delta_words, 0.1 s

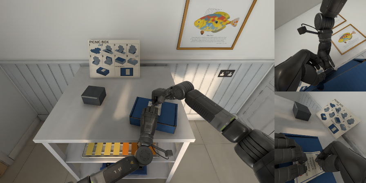R 103 542 520, -12 99 6, -56 -12 82, 0, tips 14 50 121, 22 49 125, 5 48 123, -12 51 121, -28 52 109. L 89 524 441, 22 39 89, -8 92 -39, 17, tips 15 -31 124, 21 -63 125, 4 -63 125, -13 -63 121, -28 -64 109. Base. Head 6 41. Camera 1490, 0 65 76, 100 0 0

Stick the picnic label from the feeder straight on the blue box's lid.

R right 1 down 10 near 2 tipnear 1t507530480i496479489m500491496r500501500l500500500 L left 3 near 11 tipnear 1 close 1t500500501i500500500m500500500r500500500l500500500 B500500500 E499500
